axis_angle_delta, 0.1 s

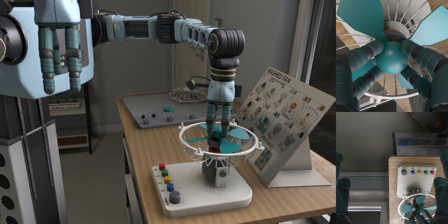R 343 -292 370, 0 0 -100, -57 82 0, 112, tips 19 -66 131, 19 66 131, -19 66 131, -19 -66 131. L 559 20 181, -1 1 -100, -7 100 1, 18, tips 19 17 130, 19 -17 131, -19 -19 131, -19 19 130. Base. Camera 673 -687 483, -32 88 -34, 94 34 1

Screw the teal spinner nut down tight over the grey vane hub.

right position: 0.0 0.0 0.0; rotation: -0.99 -0.13 -0.02 0.1; index: 0.0 0.0 0.0
left position: 0.1 0.0 0.0; rotation: -0.03 -0.01 -1.00 11.5; gripper: 0.2; thumb: -0.1 -0.9 -0.3; index: 0.0 1.6 -0.6; middle: 0.0 1.7 -0.6; ring: 0.0 -1.5 -0.5
